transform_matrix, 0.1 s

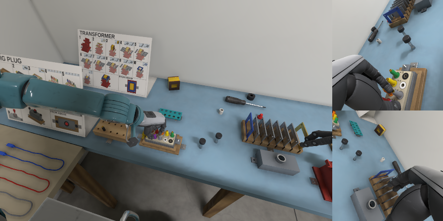R 384 -335 193, 0 -1 -100, 87 50 0, 96, tips 15 -12 123, 21 106 124, 4 106 125. L 417 140 88, 0 0 -100, -76 65 0, 9, tips 15 -30 124, 15 -65 126, 6 -43 74. Base. Head 15 48. Camera 121 20 576, 65 17 -74, 26 -97 0
right matrix: -0.500 0.866 0.004 0.384 0.866 0.500 -0.006 -0.335 -0.007 0.000 -1.000 0.193; gripper: 0.096; thumb: 0.015 -0.012 0.123; index: 0.021 0.106 0.124; middle: 0.004 0.106 0.125
left matrix: -0.647 -0.763 0.004 0.417 -0.763 0.647 -0.002 0.140 -0.001 -0.004 -1.000 0.088; gripper: 0.009; thumb: 0.015 -0.030 0.124; index: 0.015 -0.065 0.126; middle: 0.006 -0.043 0.074
base: 0.000 0.000 0.000
head: 0.263 0.838

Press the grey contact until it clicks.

right matrix: -0.500 0.866 0.004 0.384 0.866 0.500 -0.006 -0.335 -0.008 0.001 -1.000 0.194
left matrix: -0.643 -0.766 -0.003 0.419 -0.766 0.643 0.003 0.144 0.000 0.004 -1.000 0.099; gripper: 0.008; index: 0.015 -0.063 0.126
